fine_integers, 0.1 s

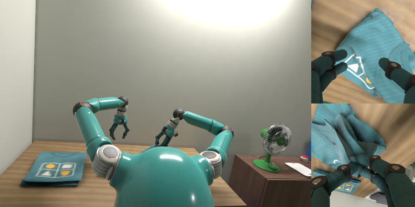R 412 -68 196, -2 42 -91, -92 -37 -15, 0, tips 0 -15 144, 12 -1 145, -12 0 145. L 560 163 189, -2 0 -100, 33 -94 -1, 50, tips 0 34 145, 12 -33 147, -12 -33 146. Base. Camera -677 250 669, 96 -23 -18, -21 -97 14
41201,-6790,19555,-23159,15198,3598,0,0,-1523,14407,1151,-62,14509,-1152,15,14484,55953,16317,18929,-30935,-5308,253,5036,0,3413,14529,1152,-3326,14659,-1151,-3339,14640,0,0,0

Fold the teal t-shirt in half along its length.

39672,-5941,20639,-22735,15368,3836,0,0,365,13522,1151,-1508,13719,-1152,-1254,13811,55948,16312,18923,-30933,-5308,250,5012,0,3445,14535,1152,-3333,14664,-1152,-3330,14647,0,7,1
